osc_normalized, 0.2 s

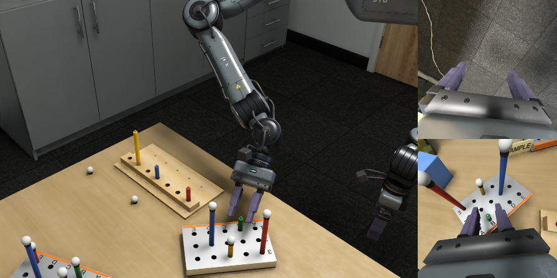R 540 -354 820, 72 -19 -67, -25 -97 1, 36. L 383 2 703, 8 -15 -99, -95 27 -12, 94. Base. Camera 1294 -296 1594, -79 -15 -59, -19 98 1

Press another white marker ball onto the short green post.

[-0.008, -0.039, 0.261, 0.001, -0.002, -0.153, 0.24, 0.000, 0.000, 0.000, 0.000, 0.000, 0.000, -1.00, 0.000, 0.000, 0.000]
